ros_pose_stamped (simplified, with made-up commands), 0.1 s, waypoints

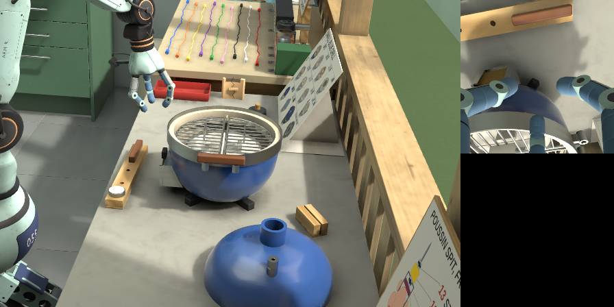R 304 245 197, 18 1 -98, 66 74 13, 47, tips 0 -32 147, 28 15 146, -27 16 146. Base. Camera 551 -1384 901, -2 89 -46, 100 5 6
pose: {position: {x: 0.3036, y: 0.2451, z: 0.1972}, orientation: {x: 0.356, y: 0.930, z: 0.036, w: 0.084}}
gripper: {position: 0.0473}
thumb: {thumb_x: 0.0000, thumb_y: -0.0316, thumb_z: 0.1465}
index: {index_x: 0.0275, index_y: 0.0155, index_z: 0.1462}
middle: {middle_x: -0.0274, middle_y: 0.0160, middle_z: 0.1464}
base: {forward: 0.0000, left: 0.0000, turn_left: 0.000}

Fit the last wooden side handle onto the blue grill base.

pose: {position: {x: 0.2761, y: 0.2598, z: 0.1292}, orientation: {x: 0.589, y: 0.807, z: 0.023, w: 0.028}}
gripper: {position: 0.0463}
index: {index_x: 0.0277, index_y: 0.0155, index_z: 0.1461}
middle: {middle_x: -0.0271, middle_y: 0.0159, middle_z: 0.1463}
base: {forward: 0.0007, left: 0.0006, turn_left: 0.000}
